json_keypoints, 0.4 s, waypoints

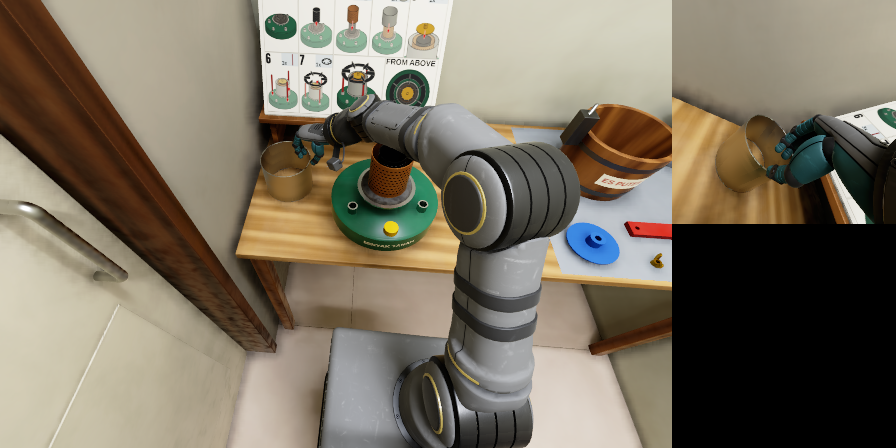R 521 284 859, 11 18 -98, 47 86 21, 19, tips 12 24 105, 18 55 105, 4 55 105. Base. Head 6 56. Camera 10 167 1364, 55 6 -83, 10 -99 0
{"arm": {"points": [507.7, 262.7, 976.1, 512.0, 267.5, 854.7, 530.3, 300.8, 862.9], "thumb": [12.1, 23.9, 104.8], "index": [17.7, 55.4, 105.1], "middle": [3.7, 55.4, 105.2]}, "base": [0.0, 0.0, 0.000], "head": [0.103, 0.983]}

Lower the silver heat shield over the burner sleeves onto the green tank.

{"arm": {"points": [509.6, 273.7, 964.4, 512.6, 278.3, 843.0, 532.0, 311.2, 850.9], "thumb": [12.2, 23.9, 104.8], "index": [17.7, 55.4, 105.0], "middle": [3.8, 55.4, 105.2]}, "base": [0.1, -0.1, -0.001], "head": [0.104, 0.983]}
